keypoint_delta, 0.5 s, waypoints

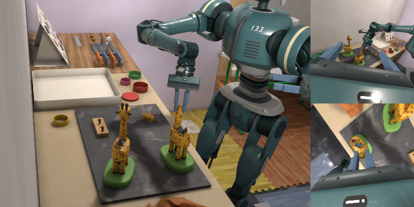R 145 622 1158, -4 93 -35, -100 -2 6, 19. L 425 442 1054, -95 7 30, 30 13 94, 110. Base. Camera 845, 4 46 88, 100 -9 0

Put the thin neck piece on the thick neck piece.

R500503500514501499486500501 L500500500 B500500500
